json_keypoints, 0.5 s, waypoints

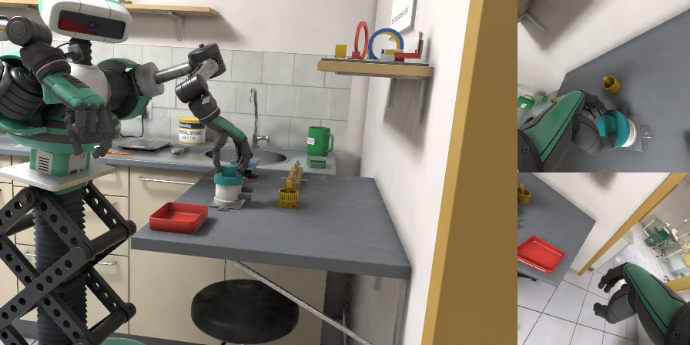R 366 -413 189, 0 0 -100, 100 0 0, 28, tips 15 26 124, 24 68 125, 6 68 125, -10 40 66, -21 39 60. L 501 -12 97, -1 0 -100, -81 -58 0, 44, tips 15 -17 124, 21 -76 125, 4 -76 126, -12 -76 122, -27 -79 110. Base. Camera 893 -1155 348, -26 94 -21, 96 28 6
{"right": {"points": [366.1, -413.1, 308.9, 342.1, -412.9, 188.9, 390.0, -412.9, 188.9], "thumb": [14.9, 25.5, 124.5], "index": [23.6, 68.4, 125.2], "middle": [6.0, 68.4, 124.9], "ring": [-10.1, 39.9, 66.3], "little": [-21.5, 38.9, 59.7]}, "left": {"points": [501.5, -11.7, 216.7, 474.7, -30.0, 96.9, 526.6, 7.0, 96.5], "thumb": [15.3, -17.1, 124.4], "index": [21.5, -75.7, 125.5], "middle": [3.6, -75.8, 125.5], "ring": [-12.4, -76.3, 121.8], "little": [-27.2, -78.6, 109.6]}, "base": [0.0, 0.0, 0.000]}

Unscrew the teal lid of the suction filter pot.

{"right": {"points": [366.0, -412.8, 309.1, 341.9, -412.8, 189.1, 390.0, -412.8, 189.1], "thumb": [15.1, 25.8, 124.5], "index": [23.6, 67.7, 125.2], "middle": [5.9, 68.6, 125.0], "ring": [-10.1, 39.8, 66.2], "little": [-21.5, 38.8, 59.1]}, "left": {"points": [498.6, -11.6, 217.1, 470.2, 3.2, 97.2, 525.7, -26.8, 97.0], "index": [21.5, -75.4, 125.4], "middle": [3.7, -75.3, 125.5], "ring": [-12.3, -76.4, 121.7], "little": [-27.2, -78.8, 109.6]}, "base": [-0.2, 0.0, 0.000]}
